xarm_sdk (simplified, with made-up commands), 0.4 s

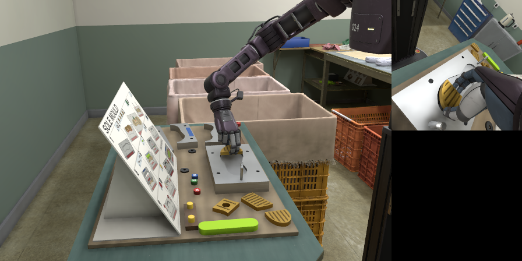R 374 -219 59, -2 -11 -99, -14 98 -10, 37, tips 13 13 104, 20 64 105, 6 61 105, -8 35 47, -18 35 43. Base. Camera 607 784 483, -12 -93 -34, -99 13 -2
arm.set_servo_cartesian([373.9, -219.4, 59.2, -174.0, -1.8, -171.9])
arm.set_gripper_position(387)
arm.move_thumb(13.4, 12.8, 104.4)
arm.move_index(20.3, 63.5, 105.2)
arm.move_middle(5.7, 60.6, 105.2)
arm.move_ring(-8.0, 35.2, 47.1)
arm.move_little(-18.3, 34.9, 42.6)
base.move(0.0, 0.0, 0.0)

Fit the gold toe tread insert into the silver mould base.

arm.set_servo_cartesian([373.6, -219.8, 55.6, -174.0, -1.8, -171.9])
arm.set_gripper_position(232)
arm.move_thumb(16.1, 41.7, 96.4)
arm.move_index(18.8, 49.2, 102.1)
arm.move_middle(4.6, 47.4, 101.0)
arm.move_ring(-8.1, 35.3, 47.0)
arm.move_little(-18.1, 35.0, 42.6)
